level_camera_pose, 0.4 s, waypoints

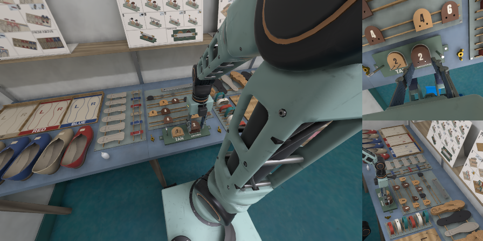R 75 489 373, 0 100 0, 97 0 25, 56. Base. Camera 552, 0 77 64, 100 0 0
R519622343500600500597500525056 B500500500

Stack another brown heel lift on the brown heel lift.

R519625343500600500597500525045
